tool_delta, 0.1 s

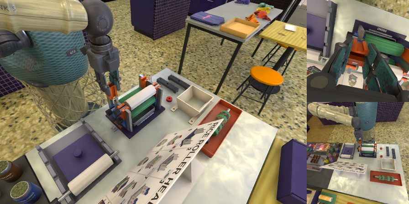R -140 376 421, 0 100 0, 69 0 73, 30. Base. Camera 1432, 4 73 68, 100 -5 0

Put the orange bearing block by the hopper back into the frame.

R501500506500500500471 B500500500
